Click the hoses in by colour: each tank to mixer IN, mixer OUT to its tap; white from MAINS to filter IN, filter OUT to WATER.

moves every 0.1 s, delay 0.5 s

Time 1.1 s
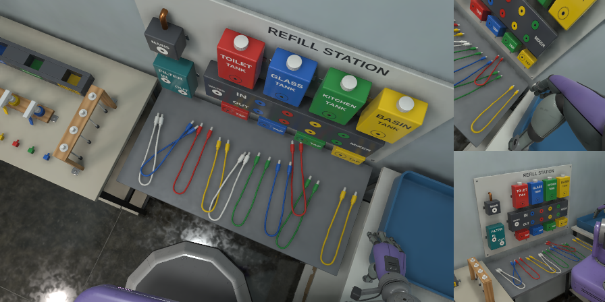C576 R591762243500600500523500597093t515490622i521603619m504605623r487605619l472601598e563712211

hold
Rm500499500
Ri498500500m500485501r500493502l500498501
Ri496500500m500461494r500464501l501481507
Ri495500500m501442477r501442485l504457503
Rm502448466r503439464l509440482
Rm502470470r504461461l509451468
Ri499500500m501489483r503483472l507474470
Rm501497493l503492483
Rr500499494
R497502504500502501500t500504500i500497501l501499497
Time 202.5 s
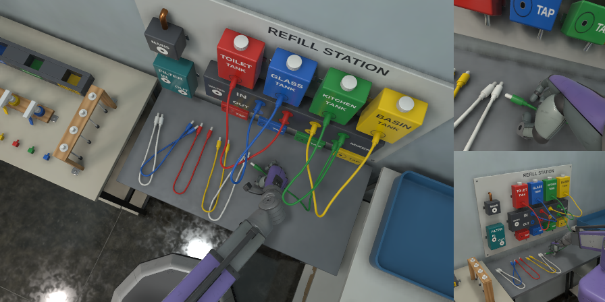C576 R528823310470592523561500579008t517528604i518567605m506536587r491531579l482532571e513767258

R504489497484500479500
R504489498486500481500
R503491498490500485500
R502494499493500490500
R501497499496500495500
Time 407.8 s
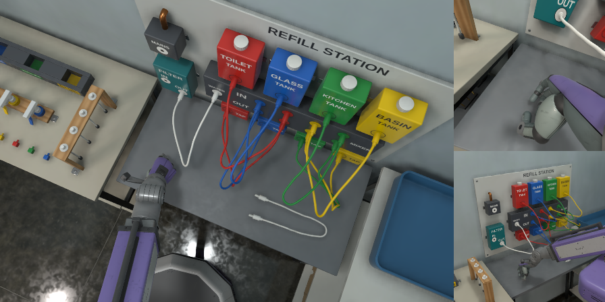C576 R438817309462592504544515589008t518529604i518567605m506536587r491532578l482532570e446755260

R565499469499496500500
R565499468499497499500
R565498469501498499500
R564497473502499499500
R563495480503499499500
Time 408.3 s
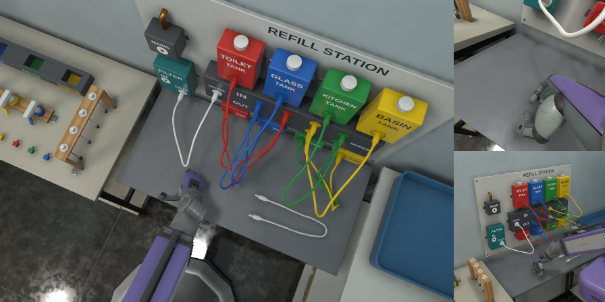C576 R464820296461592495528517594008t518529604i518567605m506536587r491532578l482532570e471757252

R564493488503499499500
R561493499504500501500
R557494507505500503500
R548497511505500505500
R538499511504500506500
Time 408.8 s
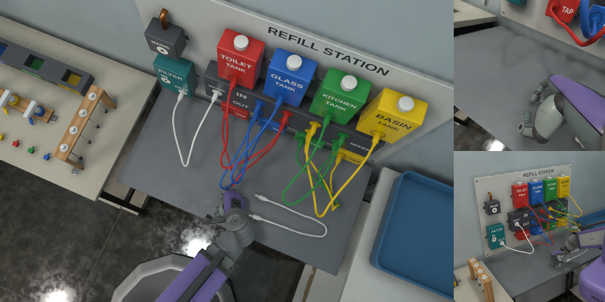C576 R496818282461592497526514596008t518529604i518567605m506536587r491532578l482532570e497757240

R524501509503500505500
R513502505
R505501502
hold
R500500500500500500500
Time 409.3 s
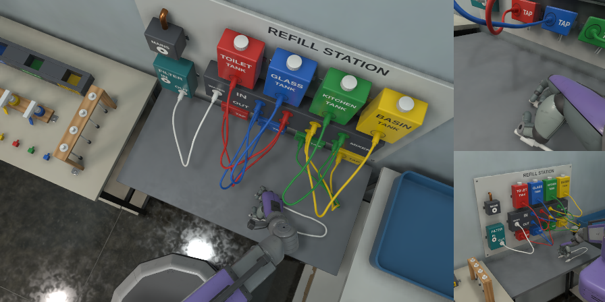C576 R522816285455589504525508597008t518529604i518567605m506536587r491532578l482532570e523759241

hold
hold
hold
hold
hold
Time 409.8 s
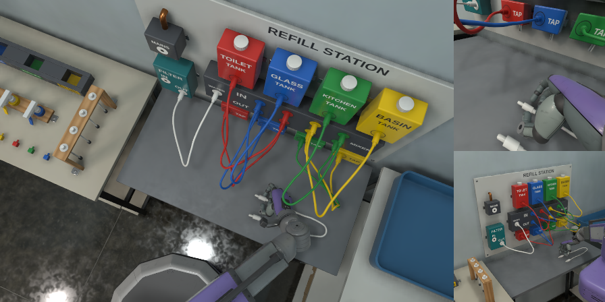C576 R526817286453588506524507597008t518529604i518567605m506536587r491532578l482532570e528761242

R499500500
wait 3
R501503502500500498500
R501507504499500497500
R501512505498499496500
R501515504498499496500
R500513502
R500509500
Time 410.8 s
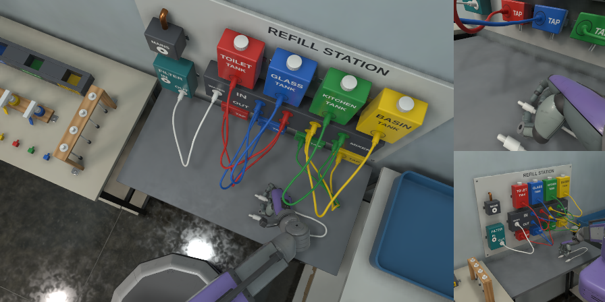C576 R526817286453588506524507597008t518529604i518567605m506536587r491532578l482532570e527761243

hold
hold
hold
Rt500503500i500498501
Rt500505500i500497501
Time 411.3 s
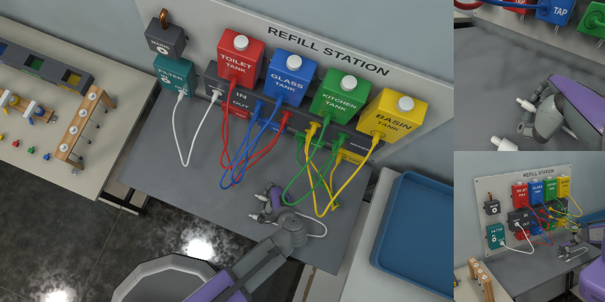C576 R527823288458591503524508597008t518529604i518567605m506536587r491532578l482532570e527765245

Ri500496501
Ri500496501
Rt500502499i500496500
Rt500499500i500500501
Rt501508495i502491495m500499498r500499497l501500499
Rt503519488i504483488m500498496r500499496l501499496
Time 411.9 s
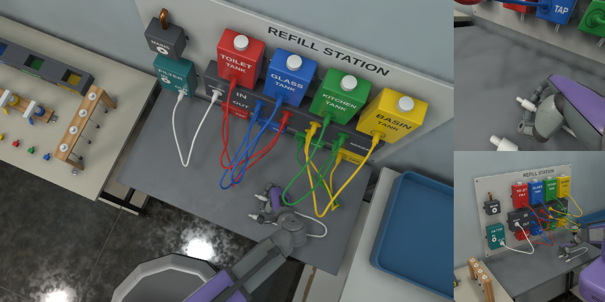C576 R527823288458591503524507597002t518533604i519563604m506536587r491532578l482532570e527766245

Rt504527481i506476480m500498496r500499496l502499496
Rt503523485i505479484m500498496r500499496l502500496
R499498500t502519489i504483489m500498496r500499496l502500496
R499496499t501515492i503487492m500498496r500499496l501499496
R495493498500501500500t501512493i502489493m500499496r500499496l501499496
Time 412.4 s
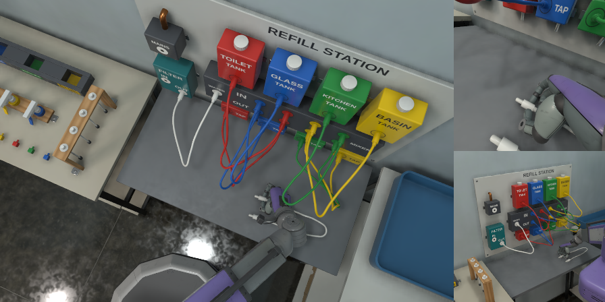C576 R527824288458591503524508597000t518535603i519559603m506535585r491531577l482532569e527766245

R488491496499501499500m501499496r500499496l501499496
R477490493498502498500i501488492m501499496r500499496l501500496
R466491490496502497500i498488492m500499496r500499496
R455493490496502497500t503512492m500499496r500499496l500500498
R448496492496502498500t504515490i499485490m500500497r500500496l500501499
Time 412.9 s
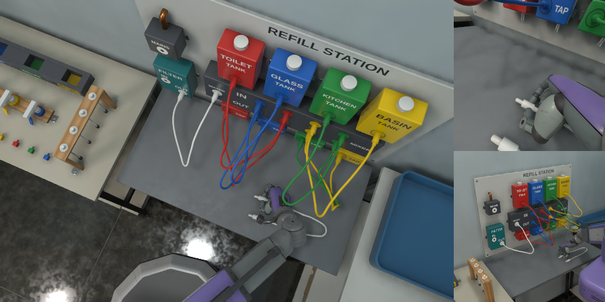C576 R526823288458591503524508597000t518536604i520559604m506533579r492530571l483531562e526765245

R444499496496501499500t504517488i504483488m500500497
R443501503496501500500t503520486i504481486r500500497
R443501511497500501500t503522484i505479483m500501498r500500497
R443501518497500502500t504524481i506477480m500501498
R444500523t504525480i506476479
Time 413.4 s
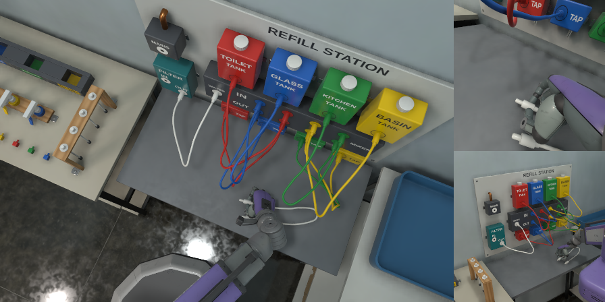C576 R508819284462592500528512595000t518536604i519559604m507531573r492528566l484530557e506758241

R444500526499501501500
R444500527i506477480
R444499526501502500500
R444498526502503500500
R446497525503504500500
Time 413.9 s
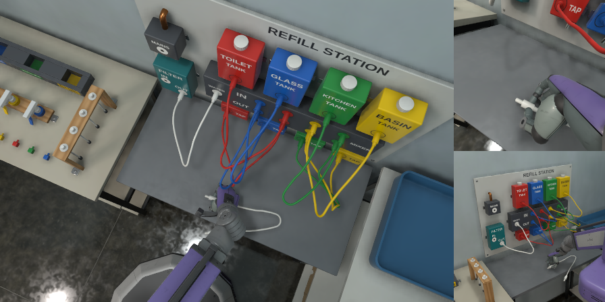C576 R479820290461592494529518594000t519536604i519558603m507532570r492528564l483531556e482757247

R449495525503506500500
R454492525502509500500
R457489526502511500500
R460485525503513500500
R467479522503514500500
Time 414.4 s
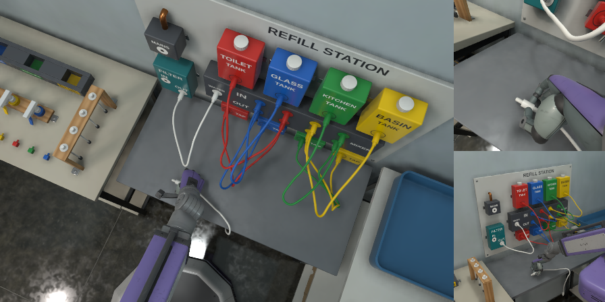C576 R451820303462592497533517593000t519536604i519559603m507533570r492528564l483531556e459756257

R473471520503515499500
R481461518503517497500
R489451516504518496500
R495447514505519496500
R498450512505517496500
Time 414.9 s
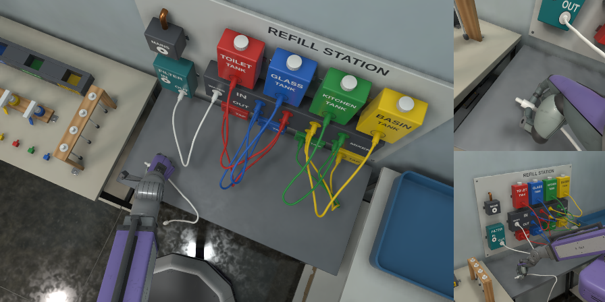C576 R430813316464593507550513586000t519536604i519559603m507533570r492528564l483531556e437752264

R499458509505514496500
R500472506503509498500
R500485503502505499500
R501494501
R501498500500501500500
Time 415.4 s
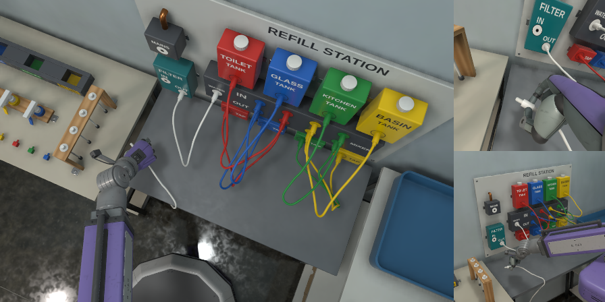C576 R424791324475594523574504567000t519536604i519559603m507533570r492528564l483531556e423736268

hold
hold
hold
hold
R502499499
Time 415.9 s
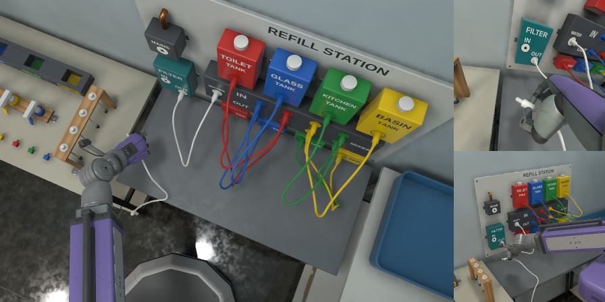C576 R424783326479594528580500560000t519536604i519559603m507533570r492528564l483531556e419730269

R503499498
hold
hold
hold
hold
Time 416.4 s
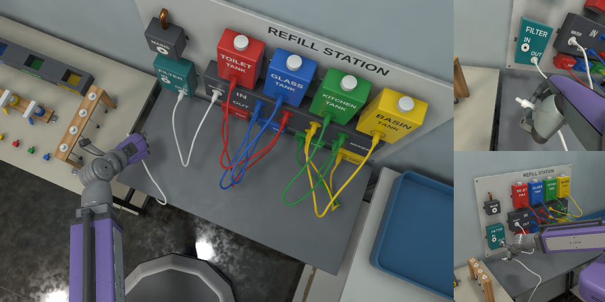C576 R424783326479594528580500560000t519536604i519559603m507533570r492528564l483531556e419730269

hold
hold
hold
hold
hold
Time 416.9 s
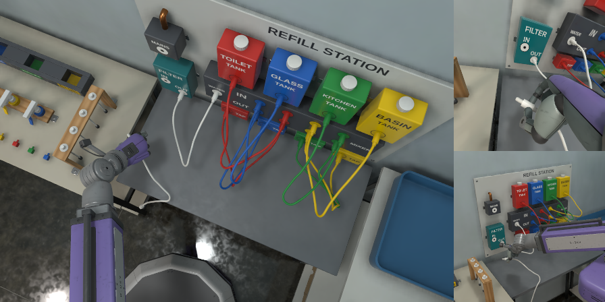C576 R425783326479594528580500560000t519536604i519559603m507533570r492528564l483531556e420730269

hold
R500493499500502498500
R499485498500504497500
R497471497500509494500
R497460496500512492500t502524482i506478481
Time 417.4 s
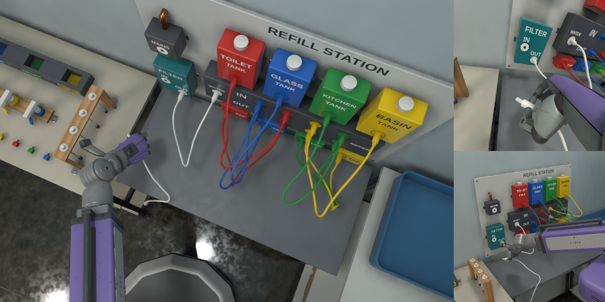C576 R425783326479594528580500560000t519536604i519559603m507533570r492528564l483531556e420730269

R496447495500516489500t502520485i505481485l500499500
R496440494501519488500t502522483i505479483
R496437496502520487500t503524481i506477480
R498437498502521487500t503525480i506476479l501500501
R501438502501521487500
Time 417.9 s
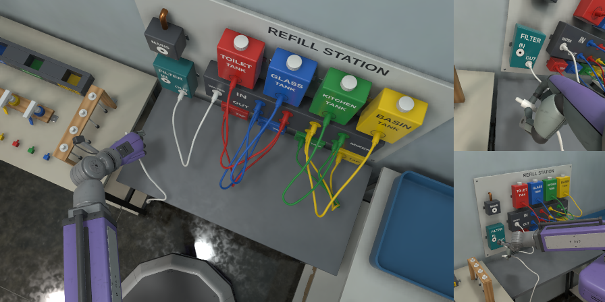C576 R424773325489595529586494551000t519536604i519559603m507533570r492528564l483531556e414723269

R503440505501520488500
R504442508501520488500
R506445510501520488500
R509454514501519488500
R514463520501517488500
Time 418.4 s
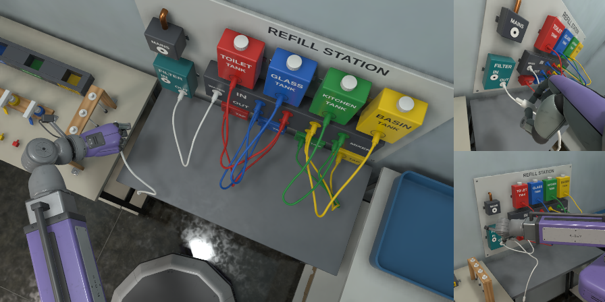C576 R424742324520593530594474520000t518536604i519559603m507533570r492528564l483531556e398704276

R520476528500516490500
R525487535500515491500
R527497537501513492500
R528502536501510493500
R528509533501508494500
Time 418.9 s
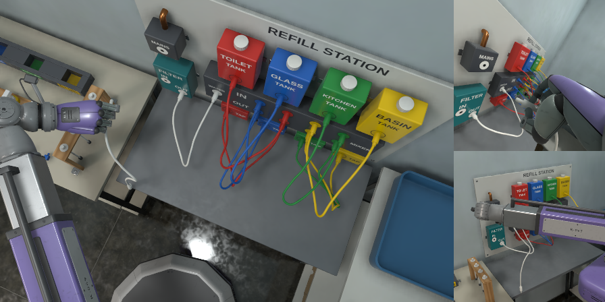C576 R428717330546586521589455489000t518537604i519559603m507533570r492528564l483531556e390690295

R526514530500505496500
R524517527500503497500
R521517524500502499500
R517514520
R514510517501500500500
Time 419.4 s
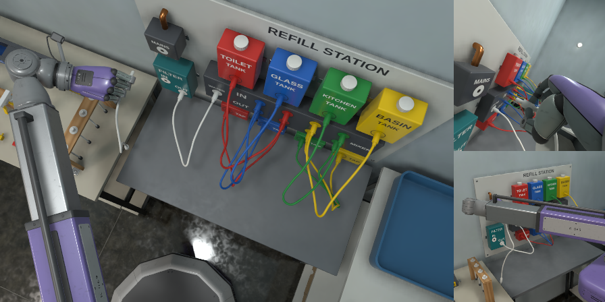C576 R441716347560580510578445471000t518537604i519559603m507533570r492528564l483531556e396694322

R510506512
R505502507t503523481i505478481
R502500502500500500500t503520485i505481485m500499499r500500498l500501499
Rt502516489i503484489m500499498r500500497
Rt501511492i502488492
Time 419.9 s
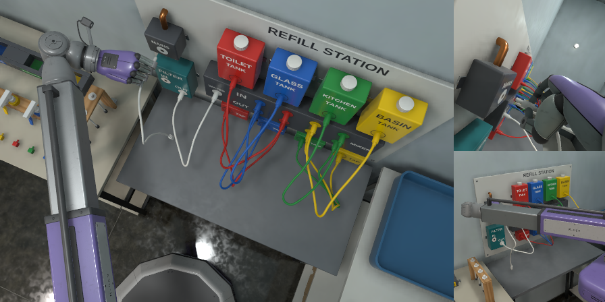C576 R451724360562578507576443468000t518537604i519559603m507533570r492528564l483531556e404702336

R501498499m500501500r499500499
Rm500501501l501500501
hold
hold
R501498498
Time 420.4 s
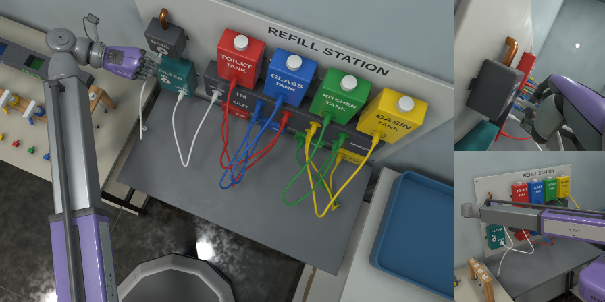C576 R452725362563578507575442468000t518536604i520559604m507532568r492528562l483531555e405703338

hold
R500498498t503512492r500501500l500500502
hold
hold
hold
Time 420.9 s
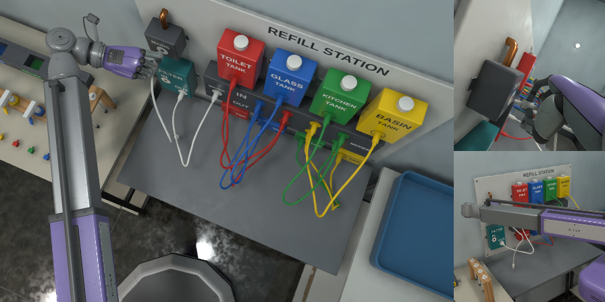C576 R452725362562578507575442468000t517536604i524559604m507532569r492528563l483531555e405703338

Rt503512492i497487491l501500501
hold
hold
hold
hold
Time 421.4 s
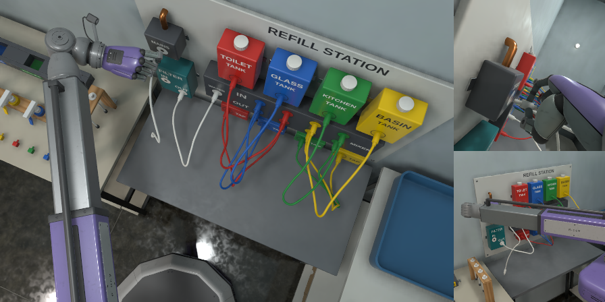C576 R452725362562578508575442468000t518536604i524559604m507532569r492529564l482531556e404703338

hold
hold
hold
hold
Rt503512492
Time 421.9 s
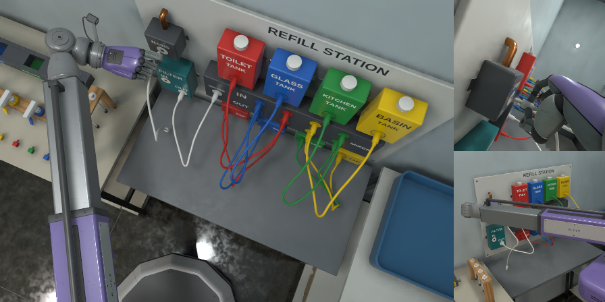C576 R452725362562578507575442468000t519536604i522559604m507532569r492529564l483531556e404703338

hold
hold
hold
hold
hold
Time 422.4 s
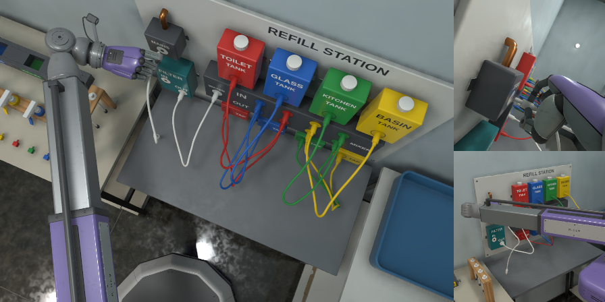C576 R452725362562578507575442468000t519536604i522559604m507532569r492529564l483531556e404703338

hold
hold
hold
hold
hold
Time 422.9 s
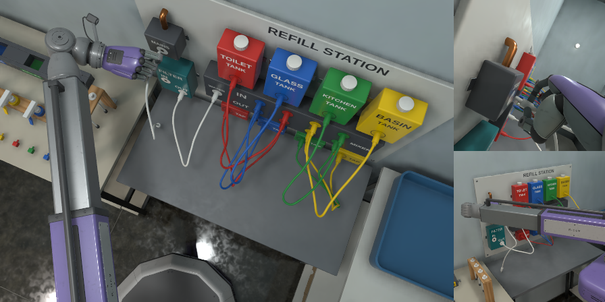C576 R452725362562578507575442468000t521536604i522559604m507532569r492529564l483531556e404703338

hold
hold
hold
hold
hold
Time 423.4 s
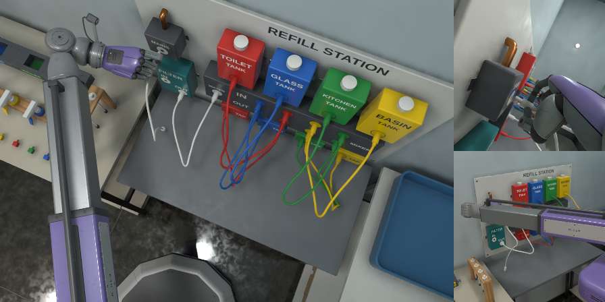C576 R452725362562578507575442468000t521536604i522559604m507532569r492529564l483531556e404703338

hold
hold
hold
Rt502512493i500487491
hold
